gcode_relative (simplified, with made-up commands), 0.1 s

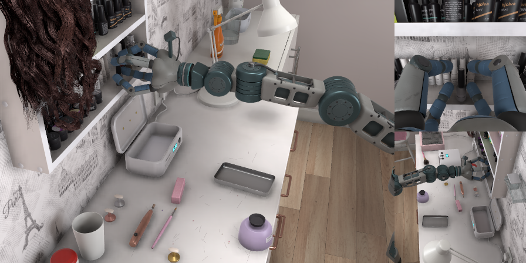R 704 670 1121, 69 73 0, 51 -49 -71, 42, tips 0 -31 158, 30 0 157, 0 30 157, -30 0 157. Camera -322 1008 1612, 74 -40 -54, -48 -88 1

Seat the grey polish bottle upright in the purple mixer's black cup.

G91 G1 X1.4 Y1.3 Z-0.3 A-0.3 B-0.1 C-0.1 S41.4
